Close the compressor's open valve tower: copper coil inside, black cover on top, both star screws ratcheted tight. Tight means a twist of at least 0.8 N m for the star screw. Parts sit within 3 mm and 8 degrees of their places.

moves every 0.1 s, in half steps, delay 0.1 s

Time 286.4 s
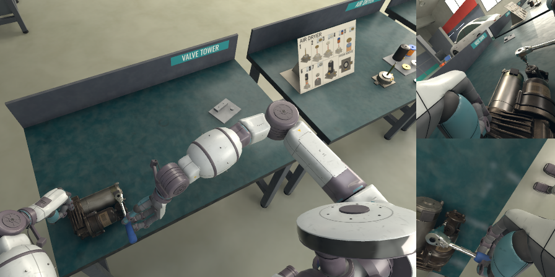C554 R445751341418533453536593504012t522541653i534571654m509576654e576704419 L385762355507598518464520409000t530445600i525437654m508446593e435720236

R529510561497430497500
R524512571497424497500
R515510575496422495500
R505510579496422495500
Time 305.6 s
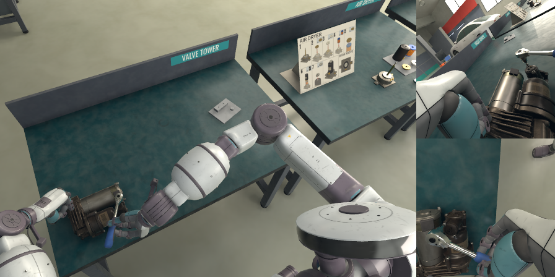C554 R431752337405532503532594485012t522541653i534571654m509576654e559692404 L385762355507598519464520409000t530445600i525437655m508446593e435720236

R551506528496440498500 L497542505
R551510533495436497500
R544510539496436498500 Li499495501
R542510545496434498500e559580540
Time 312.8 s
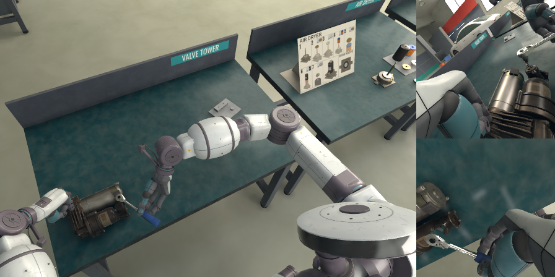C554 R455753352457534416529593523012t521541653i534571654m509576654e580714421 L385762356507598518464520409000t530445600i525438654m508446593e435720236

R489510579499422496500
R482510569499428496500e398482426
R476510556499440496500e401462421 L496542501i499495501
R478508536500460497500e427462436
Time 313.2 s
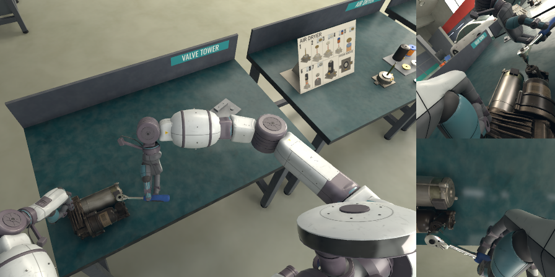C554 R458753367508533406514593534012t521541653i534571654m509576654e564714410 L385762356507598518464519409000t530446600i525438654m508446593e435719236

R486508517500482497500e464478465
hold
hold
R493510501500504497500
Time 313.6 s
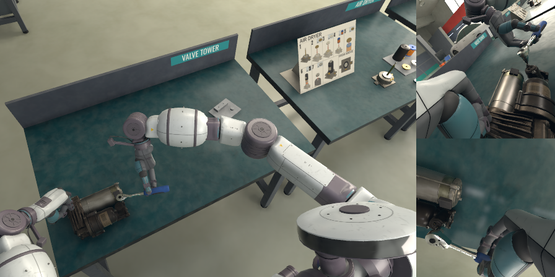C554 R457752371526532409507593535012t521541653i534571654m509576654e555709402 L385762356507598518464519409000t530446600i525438654m508446593e435720236

R499510483500522497500
R505510465500542497500
R505510449500562497500 Li499495501
R501510438500574497500
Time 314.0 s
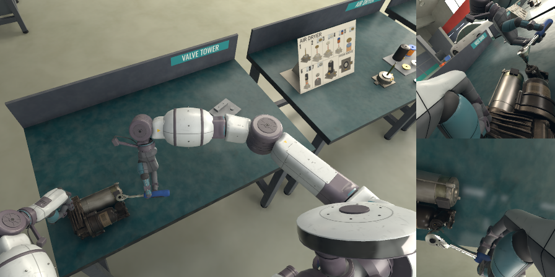C554 R458752367511533406512593534012t521541653i534571654m509576654e563710409 L385762356507598518464520409000t530446600i525438654m508446593e435720236

R493508431500578497500
R480508431499580496500e556474534
R472508435497580497500e530454517
R466508443497576497500
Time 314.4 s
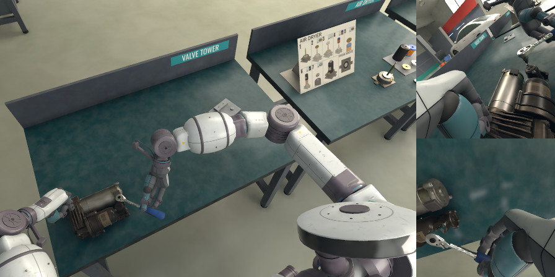C554 R456753353461533414528593523012t521541653i534571654m509576654e580709421 L385762356507598518464520409000t530446600i525437654m508446593e435720236

R461510452497570497500
R455510457497566497500
R451508465496564495500
R447508471496562495500
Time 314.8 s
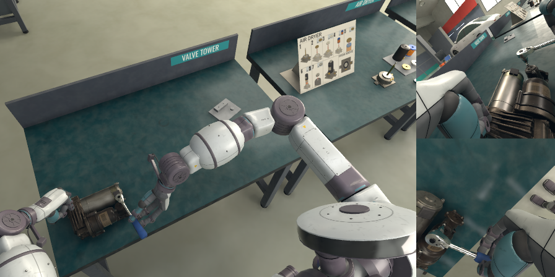C554 R447753342423532445535594506012t521541653i534571654m509576654e578695419 L385762356507598518464520409000t530446600i525437654m508446593e435720236

R447510476497560497500
R446510482497560497500e433440431
R446510488497558497500e435490442
R451512494497550497500e443540462 Le501508502
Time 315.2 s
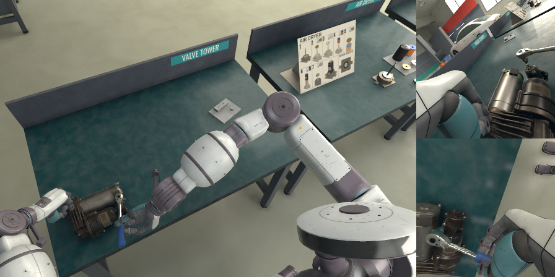C554 R436753337407532483533594490012t521541653i534571654m509576654e565678406 L385762356507598518464520409000t530446600i525437654m508446593e435720236

R481512502497516497500e484576508
R520510512496476498500e533576550
R546510522496450498500t514546476i496486494m498470482e570560572
R550504529496440498500e578552570
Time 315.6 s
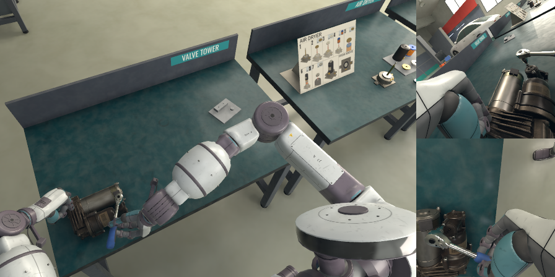C554 R433753337406533495533593487012t521541653i534571654m509576654e561689406 L385762355507598519464520409000t530445600i525437655m508446593e435720236

R546508534495438497500
R543510540495436497500e567586554
R541510547496434498500e557592541
R539512554496432498500
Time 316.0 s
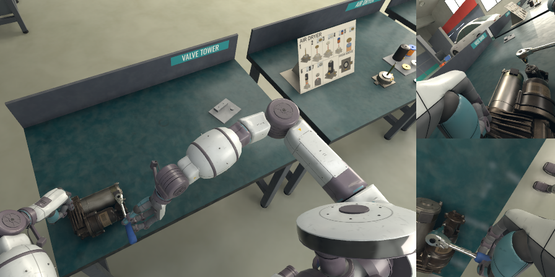C554 R445753341418533454536593503012t521541653i533571654m508576654e576701418 L385762356507598518464520409000t530445600i525437654m508446593e435720236

R532510561496430498500
R525510565496428495500
R516510573496424495500 L496544501
R508512576497422497500
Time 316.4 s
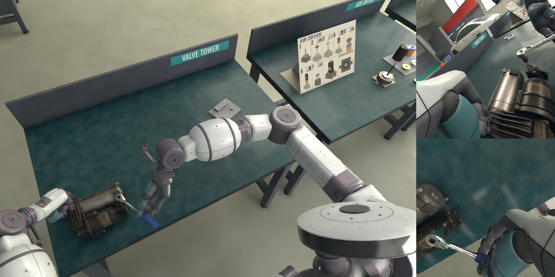C554 R454753350451533419530593520012t521540653i533571654m508576654e581714421 L385762356507598518464519409000t530446600i525437654m508446593e435720236

R497510575499424496500
R487510573499426496500
R479508563499434496500
R480510545499452496500
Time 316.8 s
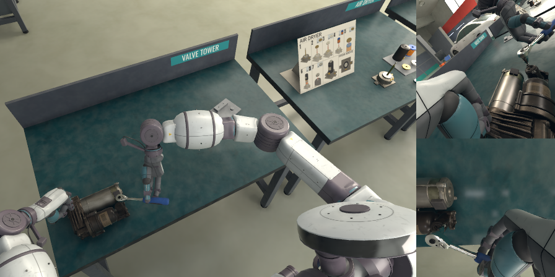C554 R458753365502533406515593533012t521540653i533571654m508576654e567715412 L385762356507598518464519409000t530446600i525438654m508446593e435720236

R492510506499494496500
R504510473502534496500
R508510452500562497500
R501508438500574497500
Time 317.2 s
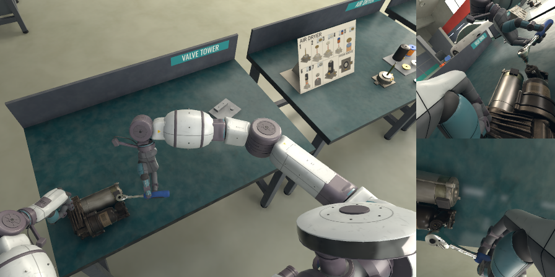C554 R458753367511533406513593534012t521540653i533571654m508576654e563715409 L385762356507598519464520409000t530445600i525437654m508446593e435720236

R493510431499580496500
R483508431499580496500t514546476i498487495m498471482
R474510433497580497500
R463508440497578497500
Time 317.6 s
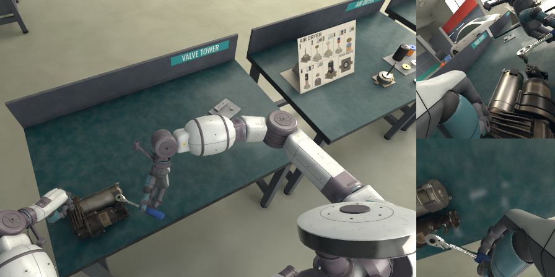C554 R455753352459533415528593523012t521540653i533571654m509576654e580717420 L385762355507598518464520409000t530445600i525437654m508446593e435720236

R458508449496572495500
R453508458496568495500
R450510464497566497500
R445512468499566496500e437454458
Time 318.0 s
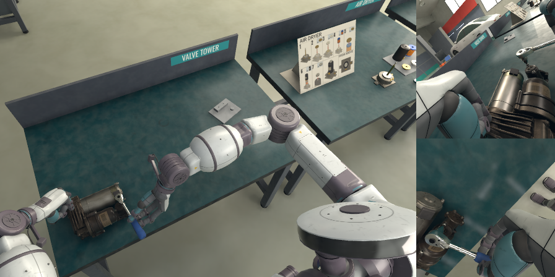C554 R446753342421532447535594505012t522540653i533571654m510575654e578708420 L385762355507598518464520409000t530445600i525437654m508446593e435720236

R442512473497566497500e429502452
R441512481497564497500e424542446
R443510490496560498500e428536443
R466508499496534498500
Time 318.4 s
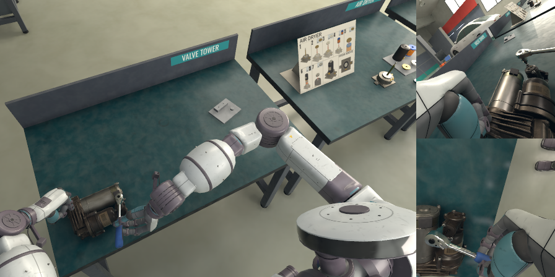C554 R435753337406532489533594489012t522540653i533571654m510576654e564706410 L385762356507598518464520409000t530445600i525437654m508446593e435720236

R506508508496490498500
R538508518495456497500
R551506528495440497500 L497542505
R551508533496434498500e580522556
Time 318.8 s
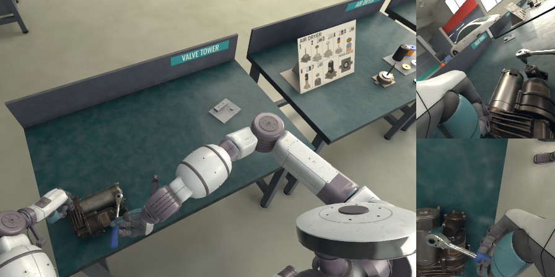C554 R435753337406532488534594489012t522540653i533571654m510576654e564709410 L385762355507598519464520409000t530445600i525437655m508446593e435720236

R549510540496432498500e572524547
R544510547497432497500
R539512554497430497500
R534510560496428495500
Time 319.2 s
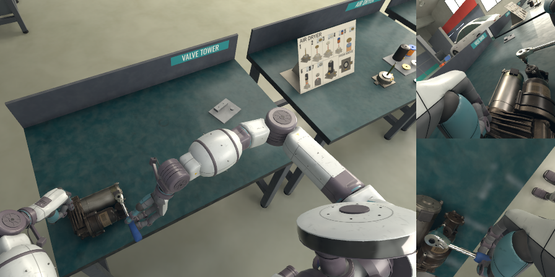C554 R447753342423533446535593506012t522540653i533571654m510576654e578714420 L385762356507598518464520409000t530445600i525437654m508446593e435720236

R527508568496424495500 L496542501
R517510574497422497500
R508510576497422497500
R497510578497422497500
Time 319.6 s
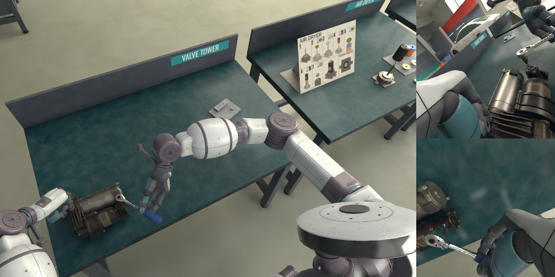C554 R456753354463534413528593524012t522540653i533571654m510576654e579721420 L385762356507598518464519409000t530445600i525437654m508446593e435720236

R486510574499424496500e403470435
R481510562499434496500e399458427
R480508545499452496500e420466434 Li499494501
R491508508500494497500
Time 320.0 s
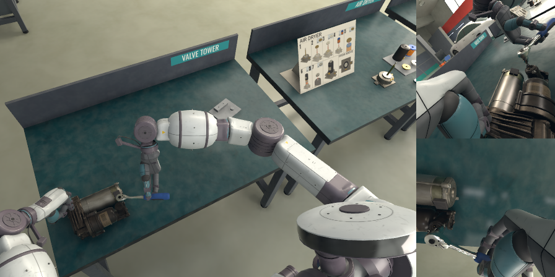C554 R458753368513533406512593534012t521540653i533571654m510576654e562716408 L385762356507598518464519409000t530445600i525438654m508446593e435720236

R501508473502534496500
R505510449502562499500
R499510436500574497500
R493508431499578496500
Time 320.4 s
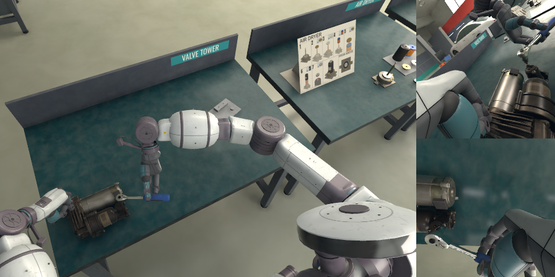C554 R458753364499533406517593533012t521540653i533571654m510576654e568717413 L385762356507598518464519409000t530445600i525438654m508446593e435720236

R481508430497580497500e553492534
R471508433497580497500 L496544501
R465508441497576497500
R458510449497572497500t512546477m497470482
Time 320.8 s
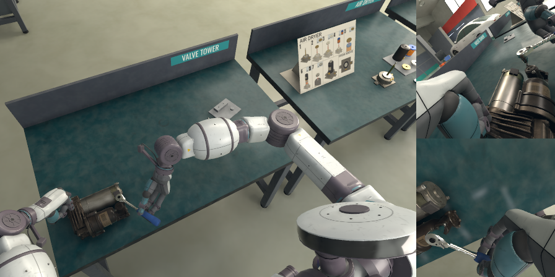C554 R454753349447533422531593518012t522541653i533571654m510576654e581716421 L385762355507598518464520409000t530445600i525437655m508446593e435720236

R452510457497570497500
R448510462497568497500
R443510469496566495500
R443510474496564495500e428492450
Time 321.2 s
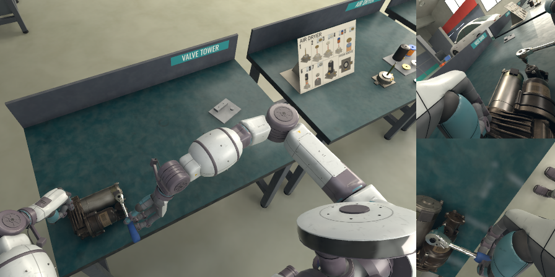C554 R444753340415532458535594501012t521541653i533571654m509576654e575705418 L385762355507598518464520409000t530445600i525437654m508446593e435720236

R442510483497562497500e430540449
R444512489497558497500e428540443
hold
R505510506496492498500
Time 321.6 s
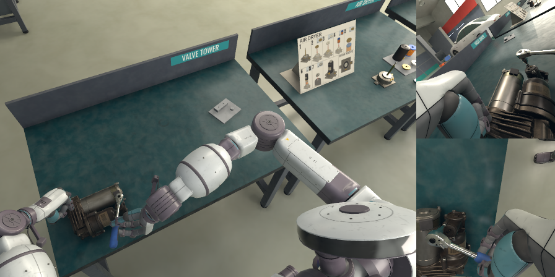C554 R432753337405532498532594486012t521541653i533571654m509576654e560706407 L385762356507598518464520409000t530445600i525437654m508446593e435720236

R538508518494456499500
R553508527495438497500
R553508534495432497500e581530558 L497542503i500496501
R549510540496430498500e572526547
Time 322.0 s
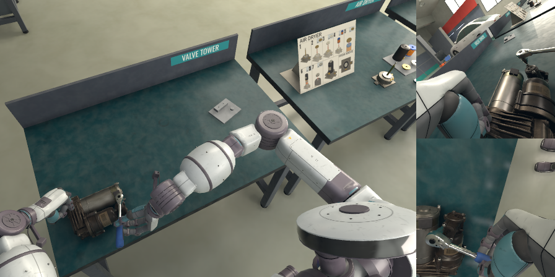C554 R439753338408533477535593493012t521541653i533571654m509576654e568709413 L385762356507598518464520409000t530445600i525437654m508446593e435720236

R542510545496432498500
R537508552497432497500 L497542503
R533508559496430495500
R526508569496424495500
